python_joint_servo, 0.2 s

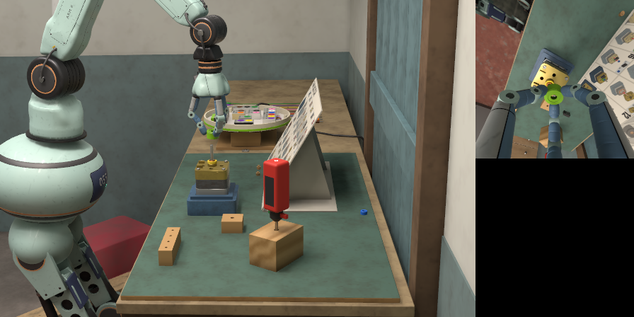R joints 18 16 110 2 47 -17, 425 -138 215, 1 -1 -100, 100 -3 1, 25, tips 0 -22 146, 17 10 146, -19 10 146. Torso joints 306. Base. Camera 615 -1938 693, -7 95 -29, 100 6 -2
arm.servo_j([0.309, 0.286, 1.922, 0.029, 0.828, -0.301])
arm.gripper.move(0.025)
arm.move_thumb(0.000, -0.022, 0.146)
arm.move_index(0.017, 0.010, 0.146)
arm.move_middle(-0.019, 0.010, 0.146)
torso.move(0.306)
base.move(0.000, 0.000, 0.000)

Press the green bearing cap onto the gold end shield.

arm.servo_j([0.347, 0.312, 1.925, 0.025, 0.797, -0.337])
arm.gripper.move(0.011)
arm.move_thumb(0.000, -0.012, 0.142)
arm.move_index(0.004, 0.002, 0.140)
arm.move_middle(-0.007, 0.003, 0.140)
